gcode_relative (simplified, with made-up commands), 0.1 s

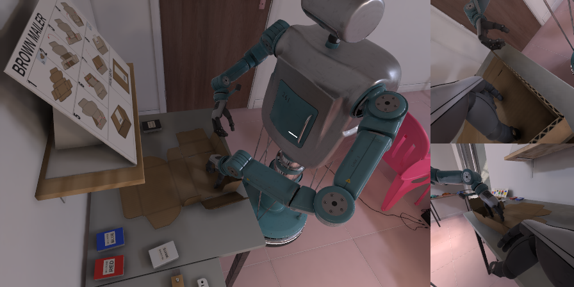R 285 -163 44, -24 69 -69, 94 33 0, 33, tips 15 23 124, 21 70 125, 4 71 125. L 454 2 17, 25 -3 -97, 12 99 0, 45, tips 15 -5 125, 15 -86 125, 6 -43 74. Base. Camera 776 473 822, -38 -56 -73, -87 48 9

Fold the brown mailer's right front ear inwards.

T1 G91 G1 X0.0 Y0.0 Z0.0 A0.0 B0.0 C0.0 S33.0
T2 G91 G1 X0.0 Y0.0 Z0.0 A0.0 B0.0 C0.0 S29.4
